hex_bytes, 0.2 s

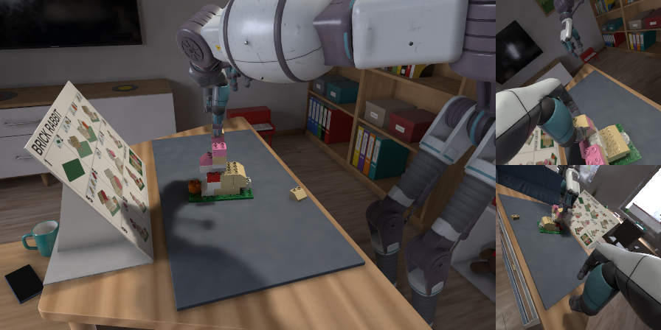R -21 291 1154, 0 100 0, -64 0 -77, 25, tips 21 27 153, 22 89 155, 9 54 92. L -74 293 764, -1 100 3, 17 3 -99, 13, tips 22 -35 153, 23 -80 155, 9 -56 78. Camera 471, 0 47 88, 100 -1 0

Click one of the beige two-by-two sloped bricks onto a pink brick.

7FF7FE800800800800CBA80080080080080080080080080080D7F281E801803815FFE800800800800800800800800800
